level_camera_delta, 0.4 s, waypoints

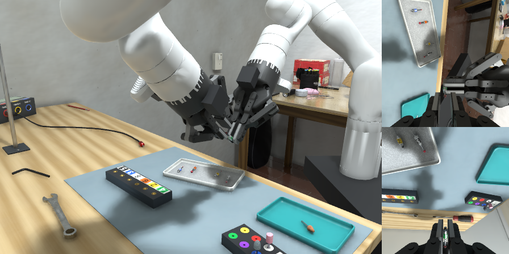R 94 186 582, -41 76 -50, 77 0 -64, 6. L 53 161 534, 49 65 58, 42 -76 50, 15. Camera 333, 0 29 96, 100 0 0

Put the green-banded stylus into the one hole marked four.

R500500500500500500494 L512516514500500500500
